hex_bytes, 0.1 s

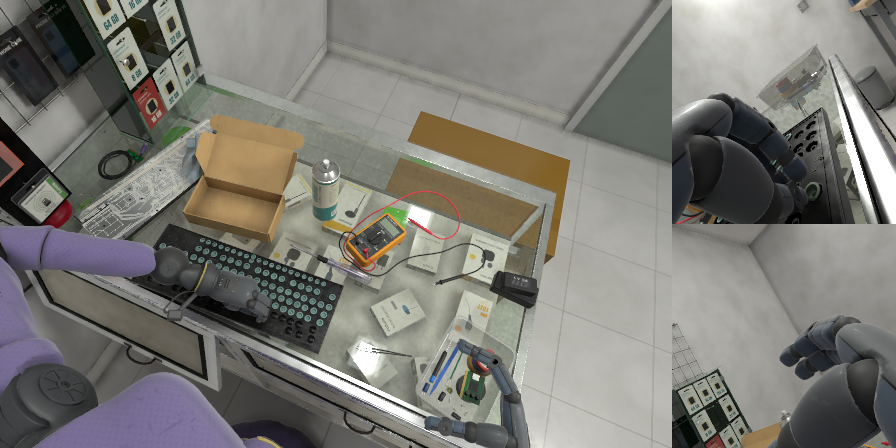R 166 527 72, -86 12 50, 43 -37 83, 83, tips 17 -11 104, 26 92 107, 7 92 107. L -127 816 253, 42 90 -12, -89 43 14, 1, tips 16 -31 106, 26 -48 107, 7 -48 107. Camera 855, 4 87 50, 100 -4 0

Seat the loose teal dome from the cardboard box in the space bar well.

8008008008008008000008008008008008008008008008007FF7F57EA800800800EB58008008008007F08008007F0800
